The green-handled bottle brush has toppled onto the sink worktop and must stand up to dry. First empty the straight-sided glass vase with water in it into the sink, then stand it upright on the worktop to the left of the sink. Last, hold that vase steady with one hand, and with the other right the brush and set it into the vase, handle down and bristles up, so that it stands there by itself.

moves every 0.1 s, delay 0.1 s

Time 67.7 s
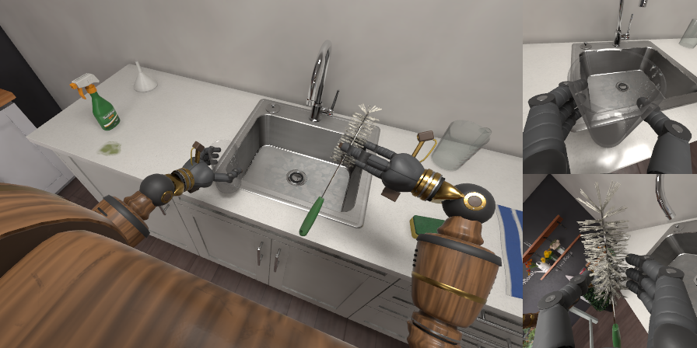C551 R549604350424505564551565556047t500467645i523531647m500532647r477532647e564637240 L473648378556541572578500438076t500550645i523460646m500456647r477456647e393622264

R500475491514502495500 L546500472500520499500
R500475491514502496500 L547500473500520499500
R499475491514501496500 L547499474500520499500
R499475491514501495500 L548500474500520500500
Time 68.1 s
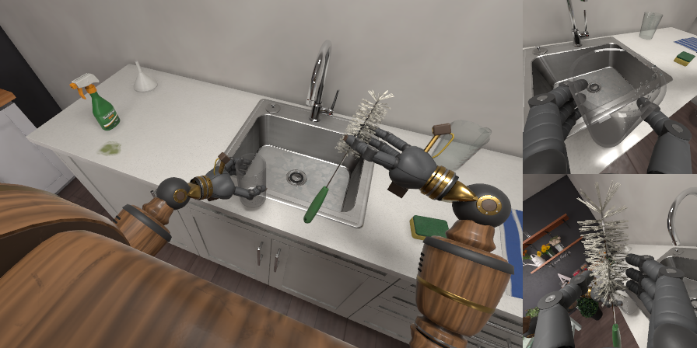C551 R549591345425496566557546567047t500467645i523531647m500532647r477532647e564637238 L495649364576541550555500416076t500550645i523460646m500456647r477456647e406631261

R500475491514501495500 L548500475500520500500
R500475491514501495500 L548500475500520499500
R499475491514501496500 L548500475500520499500
R499476492513501496500 L547500475500519500500
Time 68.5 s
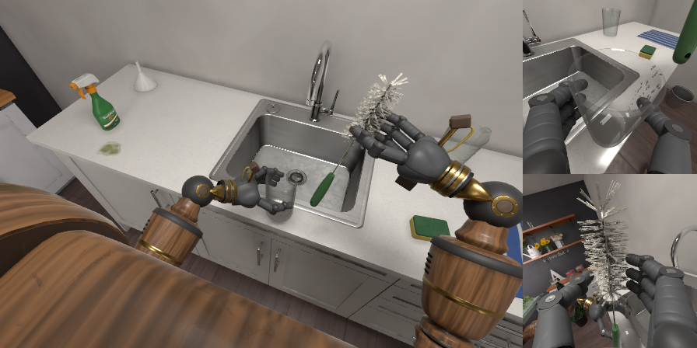C551 R549580342426488566562527574047t500467645i523531647m500532647r477532647e565637239 L516650352588541526528500404076t500550645i523460646m500456647r477456647e426639260

R499479492511501496500 L543500477500517500500
R500489494509501497500 L531503483499513500500
R500498496506501498500 L519507490499508500500
R499504498 L509508496
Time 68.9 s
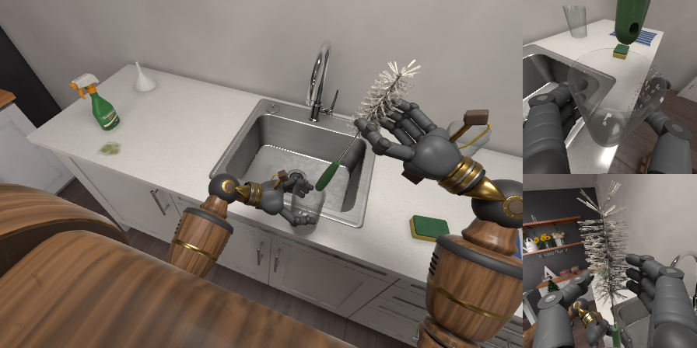C551 R549574339426482565564512576047t500467645i523531647m500532647r477532647e565637239 L532652343591541506507500400076t500550645i523460646m500456647r477456647e445641261

R498507499 L503506498
R498508499 L500506499
R499507499 L501505499
L501502499
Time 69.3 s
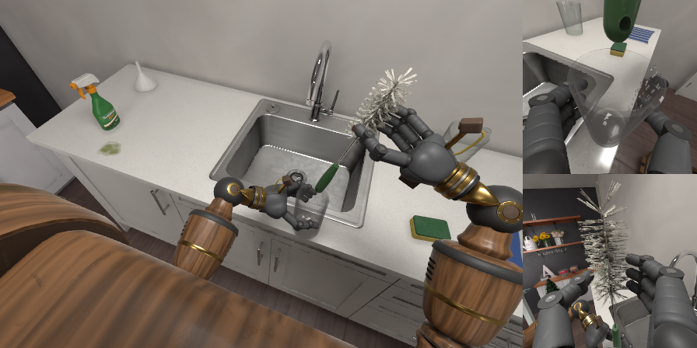C551 R549577339426481565564511576047t500467645i523531647m500532647r477532647e565637237 L534656343591541505505500400076t500550645i523460646m500456647r477456647e449641261

hold
R500499499
hold
hold
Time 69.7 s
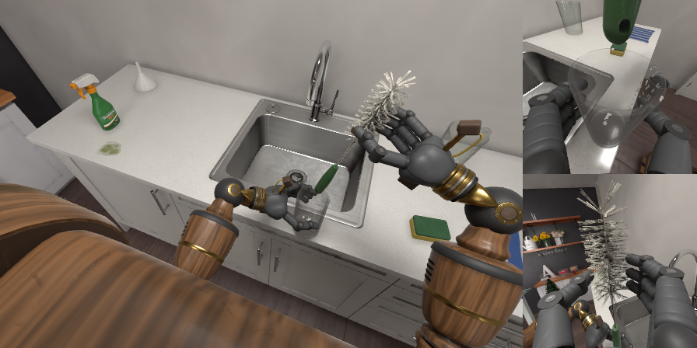C551 R549578339426481565564511576047t500467645i523531647m500532647r477532647e564638236 L534656343591541505506500400076t500550645i523460646m500456647r477456647e449641261

hold
hold
R500499498
hold
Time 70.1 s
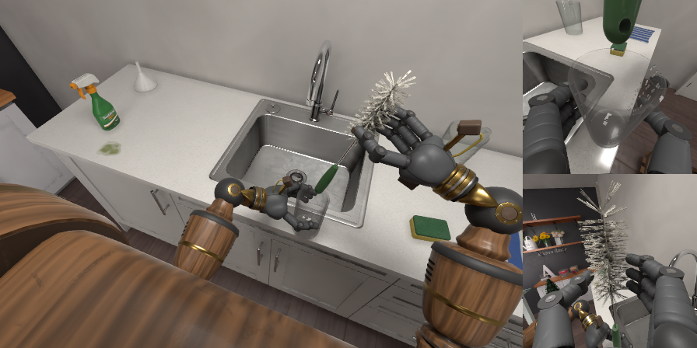C551 R549578339426481565564511576047t500467645i523531647m500532647r477532647e564638236 L534656343591541505506500400076t500550645i523460646m500456647r477456647e449641261

R499499499
hold
hold
R500512499
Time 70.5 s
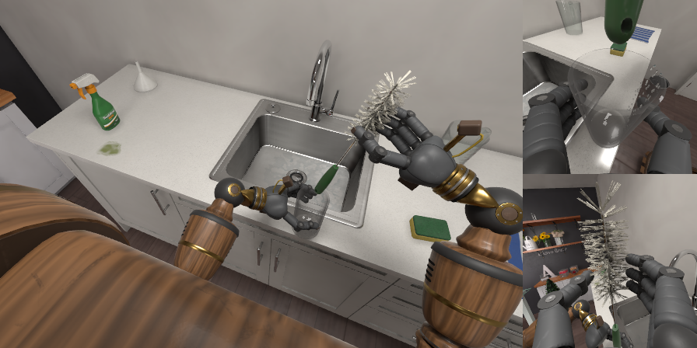C551 R549577339426481565564511576047t500467645i523531647m500532647r477532647e564638236 L534656343591541505506500400076t500550645i523460646m500456647r477456647e449641261

R499525499
R499534499
R499538499
R499541499
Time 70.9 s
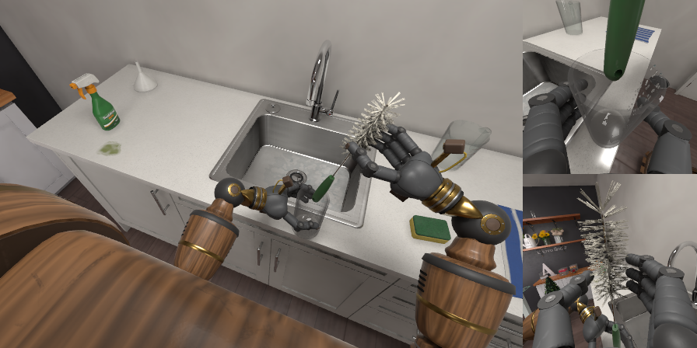C551 R548589339426481565564511576047t500467645i523531647m500532647r477532647e562639232 L534656343591541505506500400076t500550645i523460646m500456647r477456647e449641261

R499541499499499500500
R499541500
R499539500
R498532499
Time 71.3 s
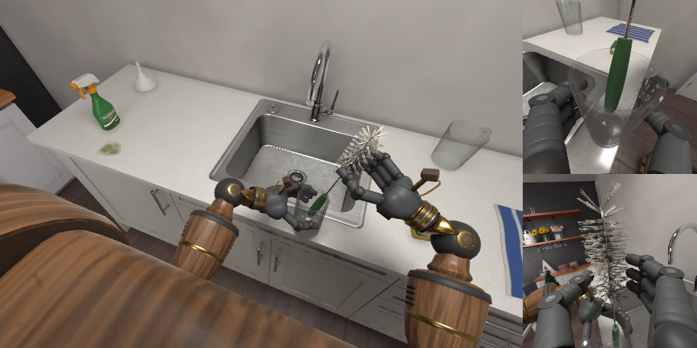C551 R548607339426482564564511576047t500467645i523531647m500532647r477532647e560640225 L534656343591541505506500400076t500550645i523460646m500456647r477456647e449641261

R498524499500500499500
R499513499
hold
hold
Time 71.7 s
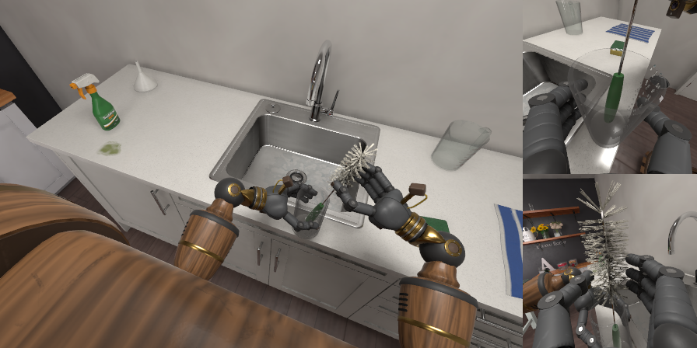C551 R548616339426482564564511576047t500467645i523531647m500532647r477532647e559641223 L534656343591541505506500400076t500550645i523460646m500456647r477456647e449641261

hold
R500500500
R500503500
R500505499
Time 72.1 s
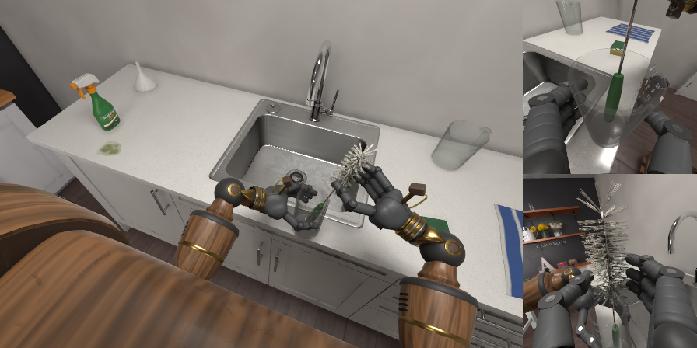C551 R548616339426482564564511576047t500467645i523531647m500532647r477532647e559641223 L534656343591541505506500400076t500550645i523460646m500456647r477456647e449641261

R499505499
R499505499
R500505500
R500505500
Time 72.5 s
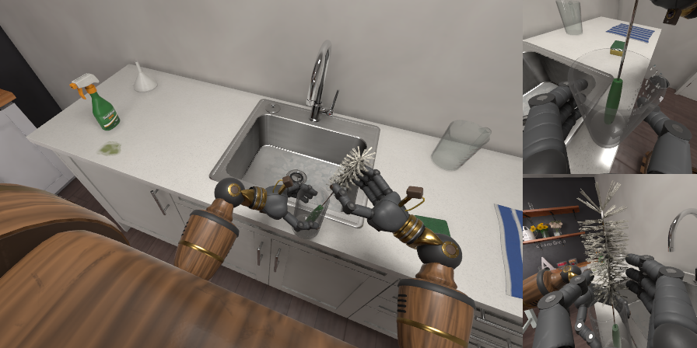C551 R548619339426482564564511576047t500467645i523531647m500532647r477532647e559641222 L534656343591541505506500400076t500550645i523460646m500456647r477456647e449641261

R500505499
R500505499
R500506499
R499499500
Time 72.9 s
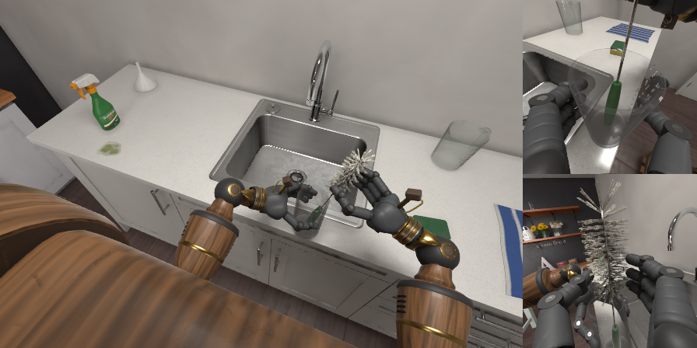C551 R548620339426481564564511576047t500467645i523531647m500532647r477532647e559641222 L534656343591541505506500400076t500550645i523460647m500456647r477456647e449641261

hold
hold
hold
hold
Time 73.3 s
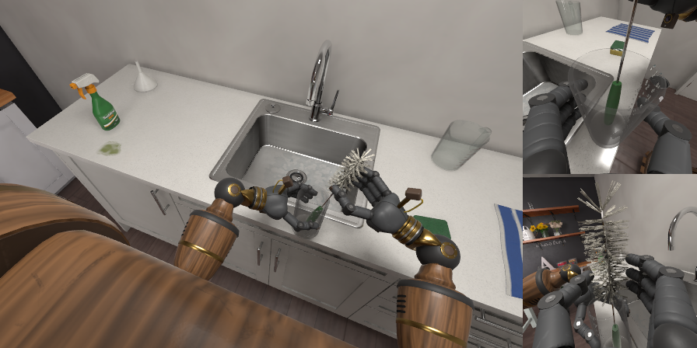C551 R548620339426482564564511576047t500467645i523531647m500532647r477532647e559641222 L534656343591541505506500400076t500550645i523460647m500456647r477456647e449641260

hold
Rt500513497i500492498m500492498r500491498
R500500499t500501500i500499500m500499500r500499500
Rt500499500i500502500m500502500r500502500
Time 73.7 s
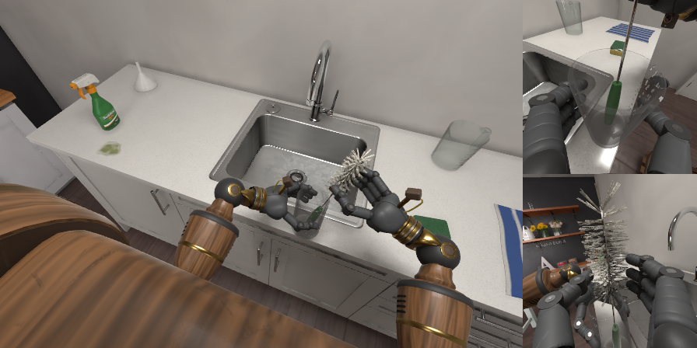C551 R548620339426482564564511576048t500466645i523531646m500532647r477532647e559641222 L534656343591541505506500400076t500550645i523460647m500456647r477456647e449641261

Rt500498500i500503500m500503500r500503500
Rt500497500i500504500m500504500r500504500
Rt500493500i500508500m500507500r500508500
Rt500485500i500515500m500515500r500515500
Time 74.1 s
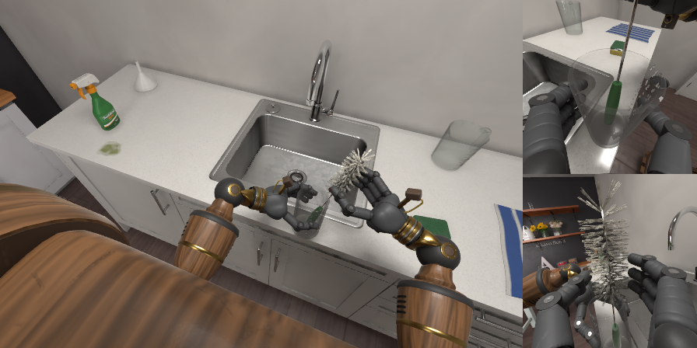C551 R548620339426482564564511576055t500463645i523535647m500536647r477536647e559641222 L534656343591541505506500400076t500550645i523460647m500456647r477456647e449641261

Rt500486500i500514500m500514500r500513500
hold
hold
hold
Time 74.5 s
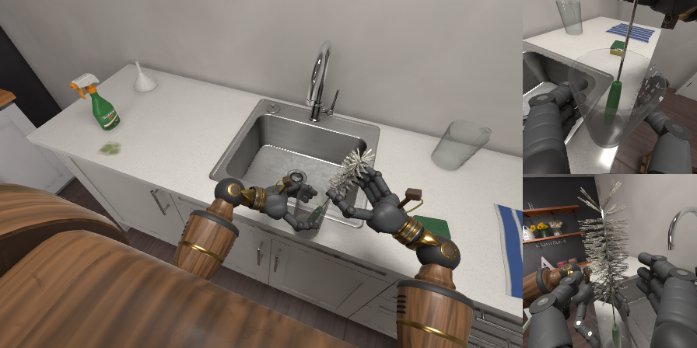C551 R548620339426482564564511576082t500449645i523550647m500550647r477549647e559641222 L534656343591541505506500400076t500550645i523460647m500456647r477456647e449641261

hold
R500499499
R501499499
R504499496
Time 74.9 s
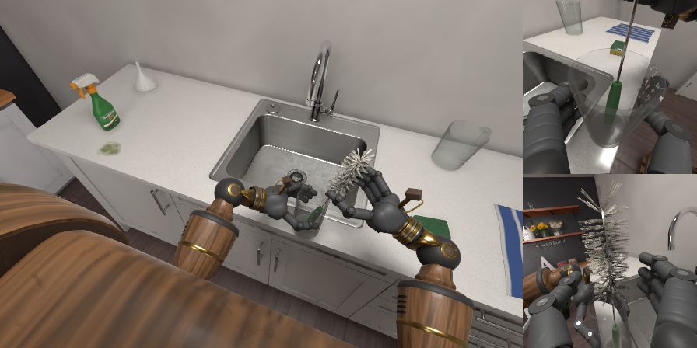C551 R548620339426482564564511576084t500448645i523550647m500550647r477550647e559641222 L534656343591541505506500400076t500550645i523460647m500456647r477456647e449641261

R510499491
R517499484
R525498478
R529498475
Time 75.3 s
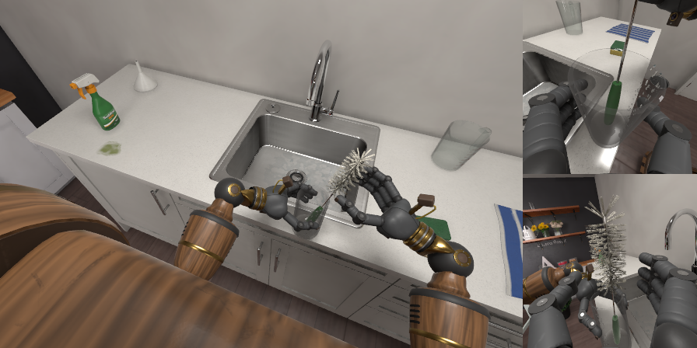C551 R553620334426482564564511576084t500448645i523550647m500550647r477550647e564641218 L534656343591541505506500400076t500550645i523460647m500456647r477456647e449641260

R529497475
R524497479
R517498485
R509499491
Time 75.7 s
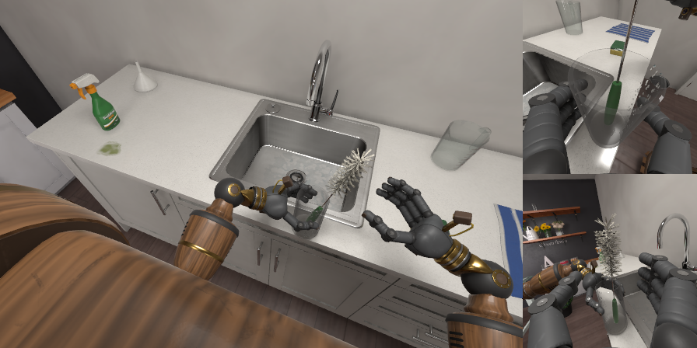C551 R565619324426483565564511576084t500448645i523550647m500550647r477550647e579639207 L534656343591541505506500400076t500550645i523460647m500456647r477456647e449641261

R503500496
hold
hold
hold
